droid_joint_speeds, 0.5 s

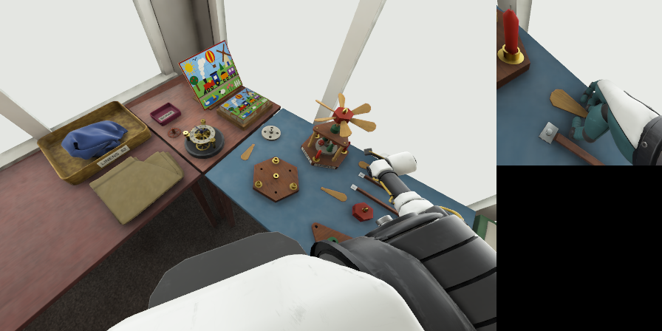R joints -4 49 55 27 -33 46, 305 -713 -2, 0 -1 -100, 59 -81 0, 19, tips 17 23 106, 17 71 107, 6 43 74, -10 40 66, -21 39 60. Torso joints 442. Base. Camera 57 -30 732, 52 -18 -83, -32 -95 0

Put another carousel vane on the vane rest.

[0.00, 0.00, 0.00, 0.00, 0.00, 0.00, 0.91, 0.001, 0.007, 0.000, 0.002, -0.016, 0.000, 0.000, 0.000, 0.000, 0.000, 0.000, 0.000, 0.000, 0.000, 0.000, 0.000, 0.000, 0.000, 0.000]
